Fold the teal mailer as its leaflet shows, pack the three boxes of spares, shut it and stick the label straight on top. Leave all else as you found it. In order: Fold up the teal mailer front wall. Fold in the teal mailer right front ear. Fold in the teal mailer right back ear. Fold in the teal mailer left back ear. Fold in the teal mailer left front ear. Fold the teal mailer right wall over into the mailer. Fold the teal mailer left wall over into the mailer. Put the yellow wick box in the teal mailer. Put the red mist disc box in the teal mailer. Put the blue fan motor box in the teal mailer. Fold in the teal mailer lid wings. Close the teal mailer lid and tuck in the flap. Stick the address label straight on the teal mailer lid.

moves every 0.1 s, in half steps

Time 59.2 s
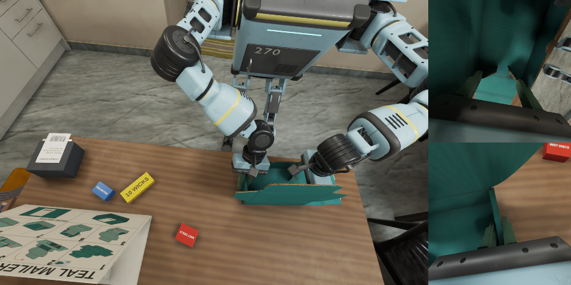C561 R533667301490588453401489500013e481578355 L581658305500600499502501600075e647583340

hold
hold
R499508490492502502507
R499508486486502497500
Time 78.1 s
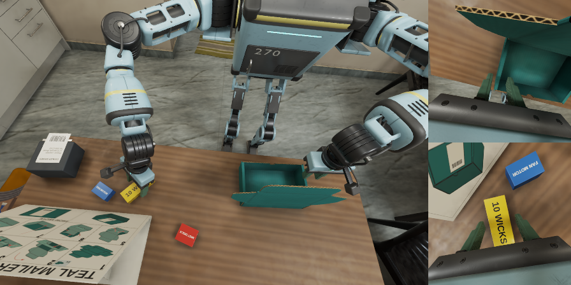C561 R441670300476594475428500569061e441586383 L585649307501600500400501503030e650572342

R500522500
hold
hold
R500500500500500500496
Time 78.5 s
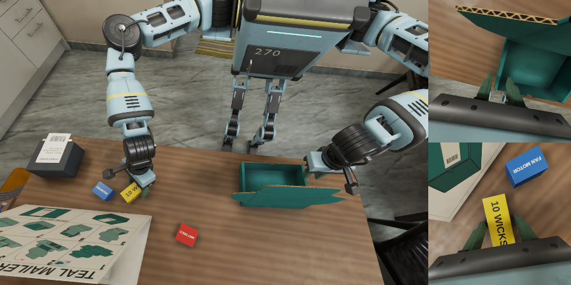C561 R441672300476594475428500569057e441587382 L585649307501600499400501503030e650572342

hold
R500502500502500500496
hold
R500502500500500500496
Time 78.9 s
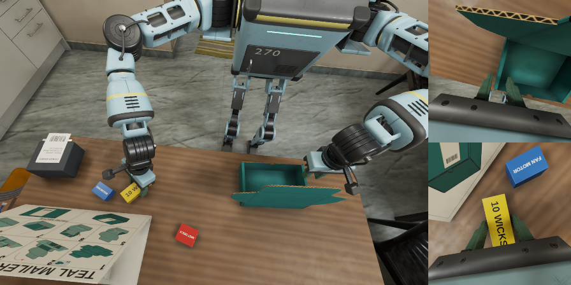C561 R441672300476594475428500569049e441588382 L585649307501600500400501503030e650572342

hold
R500502500500500500496
hold
R500502500500500500496
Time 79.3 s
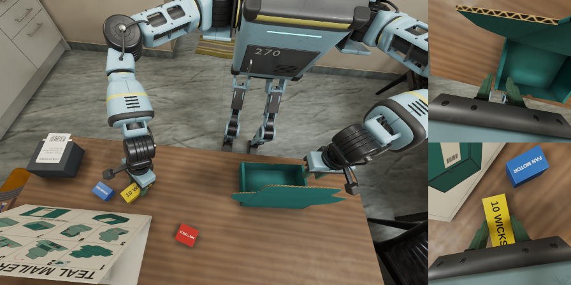C561 R441672300476594475428500569045e441588382 L585649307501600500400501503030e650572342

hold
R498502500500500500496
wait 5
R500458500 L539496490500502500500
R502416500e491456517 L579492481500504500500e557492515
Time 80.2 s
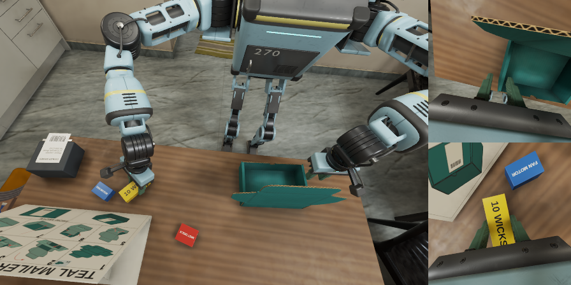C561 R441666300476594475428500569044e440586383 L591648305501600500400501504030e653572343

R514394501500498500500 L599488478500504500500
R528404504500496500500 L597488478500504500500
R553434511498490500506 L593492478500504500500
R579458513496484500500 L587490479500504500500e554498525
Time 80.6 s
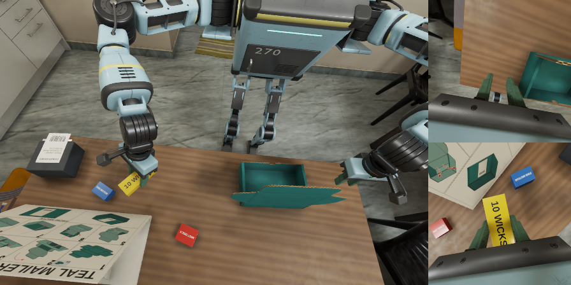C561 R450649302477593472424501565044e438577387 L611646300500600499400500507030e667572348

R593482518496482502500 L571492484500504498500
R599494518498482502500 L549494489
R601500520498482500500 L526500494
R601498518498482500500e515490479 L508500498500500500500
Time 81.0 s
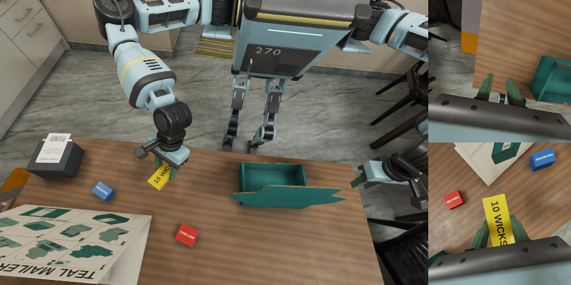C561 R471647306480592467416501554044e440575385 L621645298501600499400501508030e674571351

R599498520500482500500e523488475
R601496520500482500500e530484470 L500500500
R603494518500482500500
R601492518502482500500
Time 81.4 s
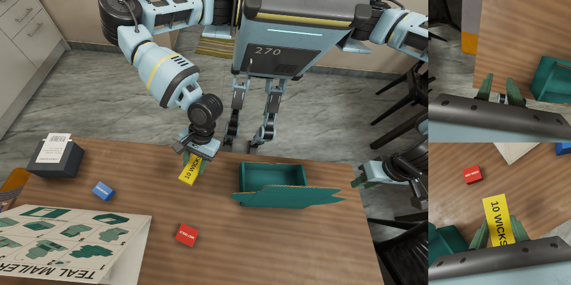C561 R494646310484592465409501542044e446572379 L621645298501600499400501508030e674572351

R601492520502482498500
R601494520502482498500
R601494520502482500500e554484459
R601492520502482500500
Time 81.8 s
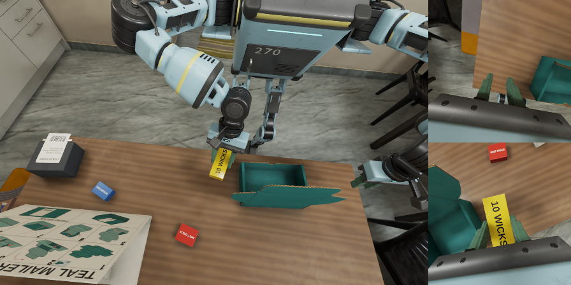C561 R516644315489593464404500530044e456570370 L621645298501600499400501508030e674572351

R599490518502482500500
R599492518502482498500
R601496514502482498500
R598500502502480500500e572498464
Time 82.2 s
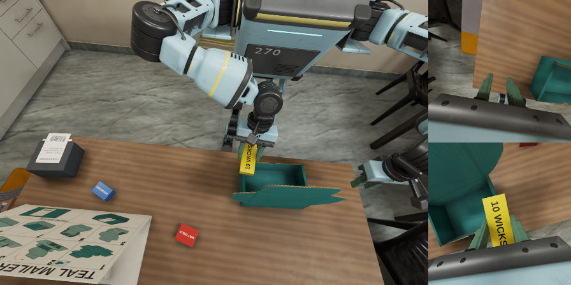C561 R537643318495593465401501516044e469568362 L621645298501600499400501508030e674572351

R576512467502480500500e564506468
R552526437502482500500
R528530434502486500500
R511520451500490500500
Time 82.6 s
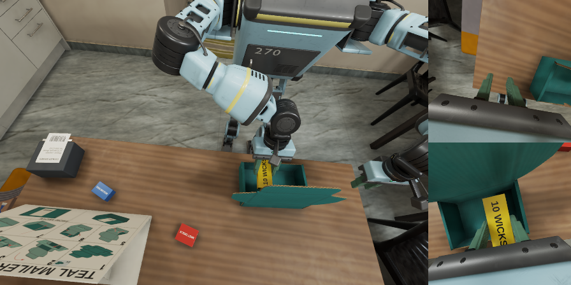C561 R548648307498594466400500504044e481572356 L621645298501600499400501508030e674572351

R502510474
hold
hold
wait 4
R500498500
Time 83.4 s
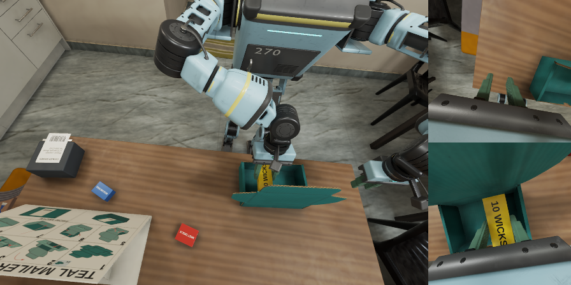C561 R548648304499594465400500503044e482574355 L621645298501600499400501508030e674572351

hold
hold
hold
R500536492500498500500
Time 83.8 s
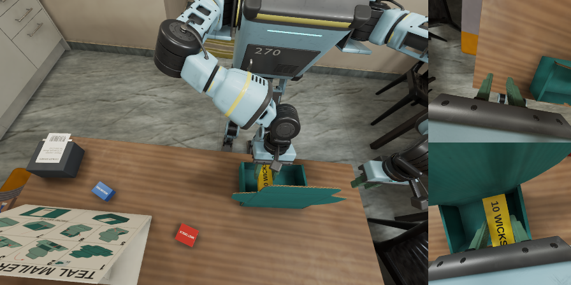C561 R548649304499594465400500503044e482573355 L621645298501600499400501508030e674572351

R499572486
R499590490
R502580496
R500564500
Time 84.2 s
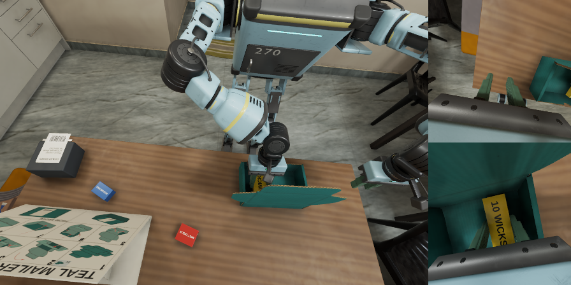C561 R548667302499594466400500502044e485584353 L621645298501600499400501508030e674572351

R500544502500500500511
R500524502500500500500
hold
hold
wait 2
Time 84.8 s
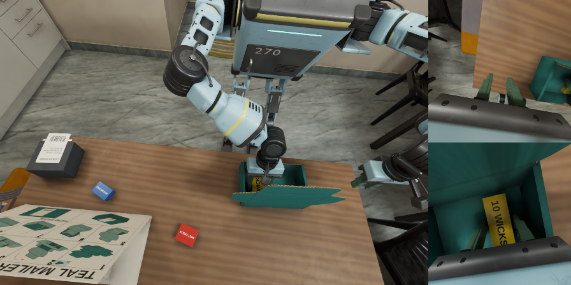C561 R548671302499594466400500502055e486588353 L621645298501600499400501508030e674572351

R500460500
R498418498e490448505
R490400499e479434511
R478408503500502500500
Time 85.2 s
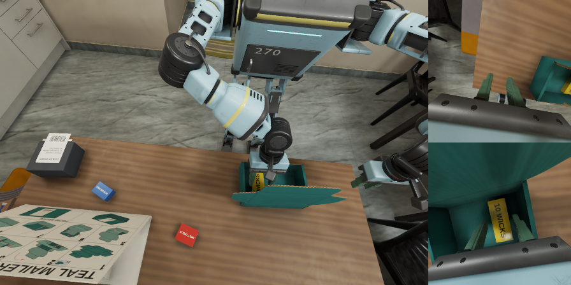C561 R547657302499594465400500502055e483579354 L621645298501600499400501508030e674572351

R452426505500506500500
R428446506500508500500
R412466507502508500500
R406478508502508500500
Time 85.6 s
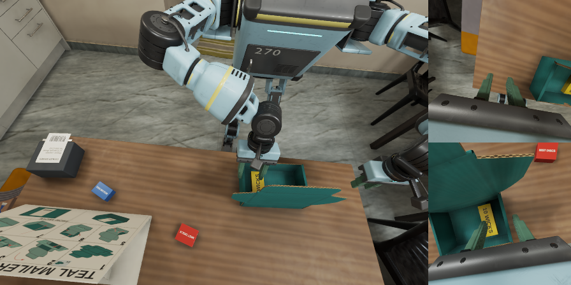C561 R533645304498594465400500507055e471571360 L621645298501600499400501508030e674572351

R402488504500510500500
R404490496500514500500e442494538
R407496482500522500500e460498530
R408502467500528502500e473502520
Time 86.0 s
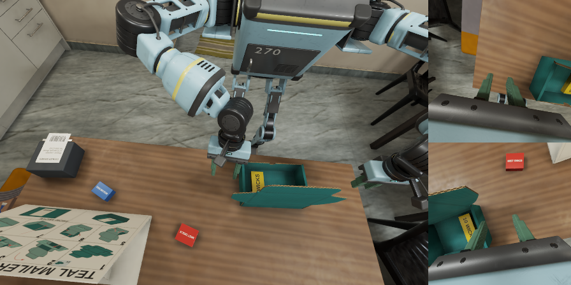C561 R512642303494594466402501518055e458570368 L621645298501600499400501508030e674572351

R409510459500530502500e483508511
R413506453500528500500
R415510453500524500500
R419510457500518500500
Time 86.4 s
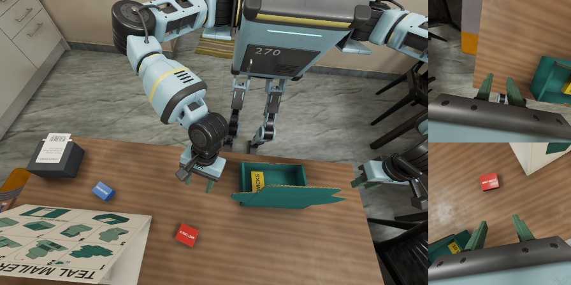C561 R493644293487594468407500538055e455573370 L621645298501600499400501508030e674572351

R436508466500512502500
R454504475500508502500
R477502487
hold
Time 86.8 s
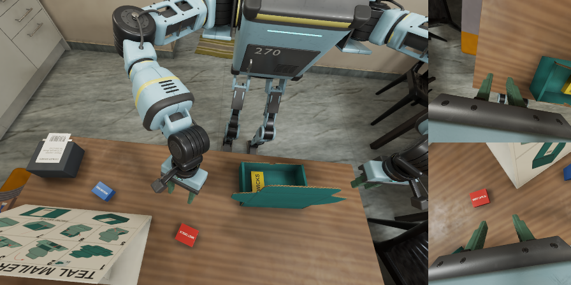C561 R482645288485594470410500544055e454575370 L621645298501600499400501508030e674572351

R500498500498500500500
hold
B501500501
B509496505
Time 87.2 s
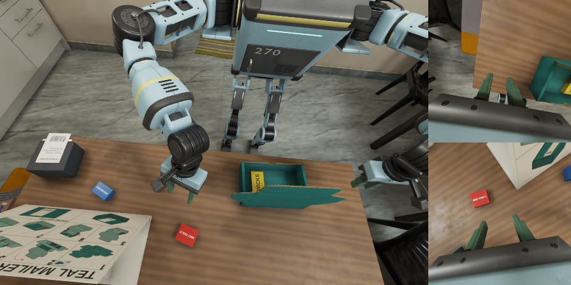C561 R483645288485594469410500544055e454575370 L621645298501600499400501508030e674572351

B522489513
B533483519
B536482521
B529485517
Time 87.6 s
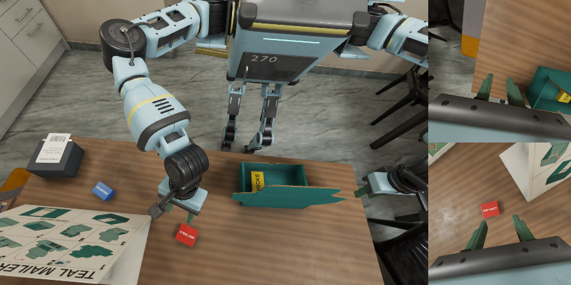C561 R483645271486594468408500539055e451575353 L620645289501600499400501503030e671572345

B515492509
hold
hold
hold
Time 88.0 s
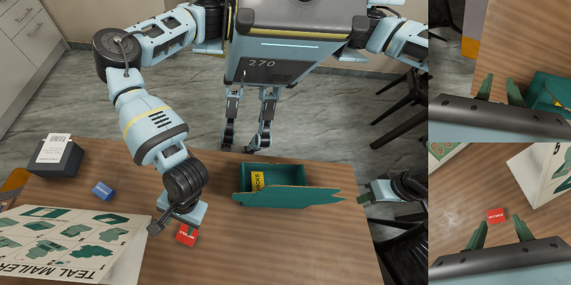C561 R484645267487594468407500538055e450575347 L621645287501600499400501502030e670572343

hold
hold
hold
hold
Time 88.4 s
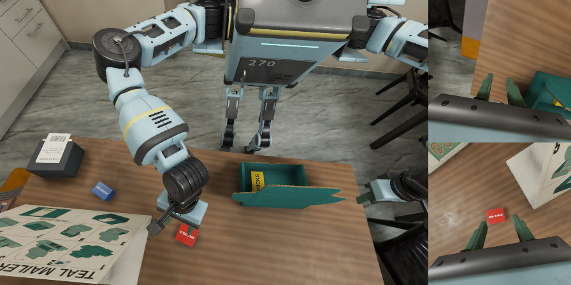C561 R484645267487594468407500538055e450575347 L621645287501600499400501502030e670572343

R506510496500500500537
R513520489
R515522487
R513518491
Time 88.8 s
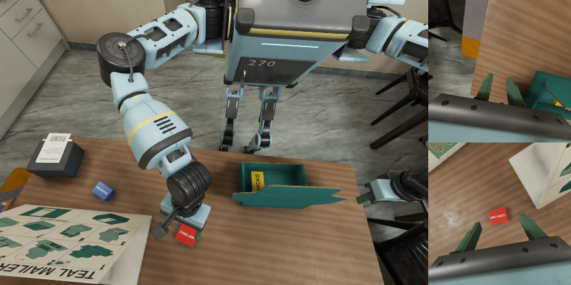C561 R486648265487594468407500538089e453577345 L621645287501600499400501502030e670572343

R508510496
R502502498
hold
hold
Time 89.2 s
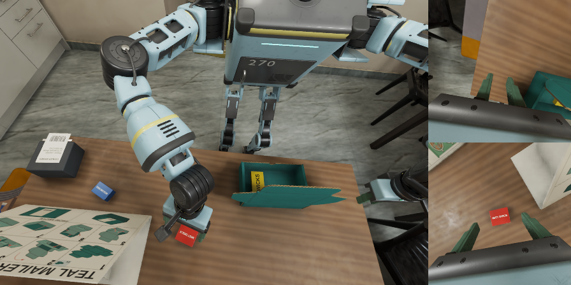C561 R487650265487594468408500538092e454578344 L621645287501600499400501502030e670572343

R502536496502500500496
R504570492
R502584494500502500500
R502574494
